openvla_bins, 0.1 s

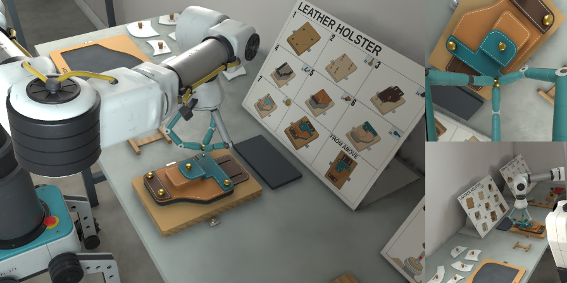R -19 30 988, 0 77 64, -62 -51 60, 9, tips 0 -10 167, 9 5 166, -10 6 167. Base. Camera 704, 0 -76 -64

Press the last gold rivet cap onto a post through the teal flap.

128 131 131 128 128 128 0 128 128 128 128 128 128 128 128 128 128 128 128
